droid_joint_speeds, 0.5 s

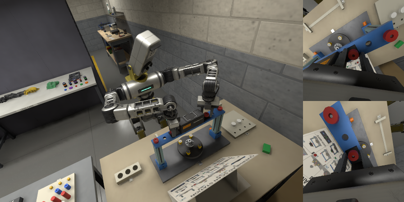R joints 107 12 -93 81 106 -93 -8, 451 -1 1053, 0 0 -100, -98 21 0, 39. L joints 110 50 -96 98 104 -97 6, 449 239 1053, 0 0 -100, 67 75 0, 39. Torso joints 402. Base. Camera 907 -229 1685, -75 24 -61, 41 90 -16

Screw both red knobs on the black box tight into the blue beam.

[-0.11, 0.00, 0.14, 0.00, -0.12, -0.10, -2.04, 0.64, 0.07, 0.00, -0.10, 0.00, 0.04, 0.05, 2.00, 0.64, 0.000, 0.000, 0.000, 0.000]
